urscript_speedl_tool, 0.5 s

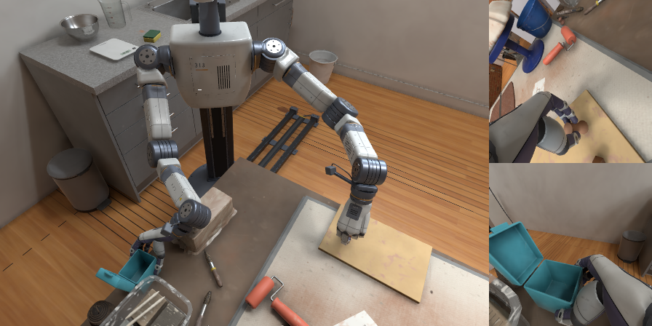R -289 826 368, -27 74 -61, -91 1 41, 60, tips 15 7 124, 22 81 125, 4 81 125, -12 81 121, -27 79 109. L 319 789 457, 27 96 8, 55 -22 81, 14, tips 15 -32 124, 23 -58 124, 5 -63 125, -10 -43 56, -22 -42 51. Base. Camera 852, 0 73 69, 100 0 0

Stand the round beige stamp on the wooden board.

speedl(in_tool([0.000, 0.000, 0.000, 0.00, 0.00, 0.00]), a=5) # right
rq_move(69) # right
set_thumb([-0.007, -0.106, 0.022]) # right
set_index([0.001, 0.062, 0.012]) # right
set_middle([-0.002, 0.040, 0.007]) # right
set_ring([-0.001, 0.027, 0.002]) # right
set_little([0.000, 0.013, 0.000]) # right
speedl(in_tool([0.000, 0.000, 0.000, 0.00, 0.00, 0.00]), a=5) # left
rq_move(191) # left
set_thumb([0.001, 0.028, 0.005]) # left
set_index([0.001, -0.014, 0.001]) # left
set_middle([0.000, -0.023, 0.005]) # left
set_ring([0.000, 0.000, 0.000]) # left
set_little([0.000, 0.000, 0.000]) # left
set_base([0.000, 0.000, 0.000])
